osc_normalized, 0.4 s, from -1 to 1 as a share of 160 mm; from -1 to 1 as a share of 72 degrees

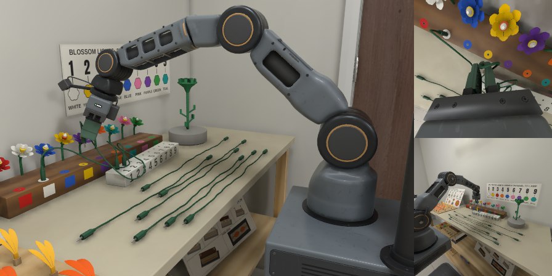R 680 64 137, 34 21 -92, 51 -86 -1, 10. Base. Camera 51 790 366, 37 -89 -25, -92 -38 0

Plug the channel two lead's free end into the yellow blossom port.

[0.078, -0.039, -0.208, 0.025, -0.036, 0.057, 1.00, 0.000, 0.000, 0.000]
